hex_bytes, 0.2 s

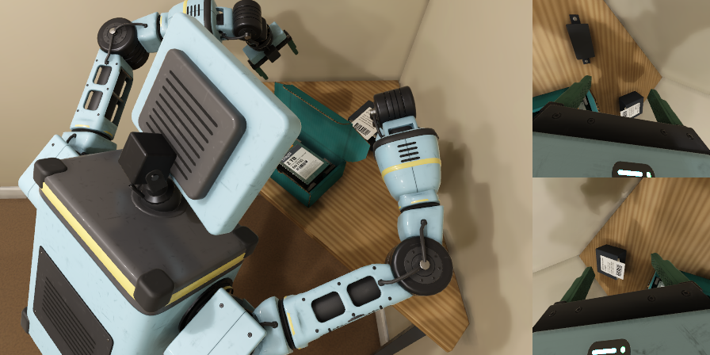R 311 723 606, 31 87 39, -36 48 -80, 100. L 29 716 874, 39 86 32, 78 -49 38, 100. Base. Camera 945, -1 83 55, 100 1 0

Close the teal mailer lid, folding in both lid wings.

75A7D998780280A80A1747C18239A78107FF7FD182800800800
